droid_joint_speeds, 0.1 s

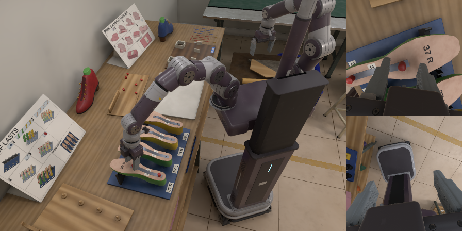R joints -11 -17 31 112 0 54 11, 320 -135 1111, 0 0 -100, 0 -100 0, 94. L joints 110 36 16 75 -4 42 12, -134 677 1010, -12 17 -98, 87 50 -2, 46. Torso joints 743. Base. Camera -734 604 1946, 65 -13 -75, -25 -97 -4

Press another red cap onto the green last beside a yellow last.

[-0.01, 0.00, 0.00, 0.00, 0.00, 0.00, 0.01, 0.00, -0.32, -0.42, 0.12, 0.42, 0.06, -0.14, -0.26, 0.51, 0.000, 0.000, 0.000, 0.00]
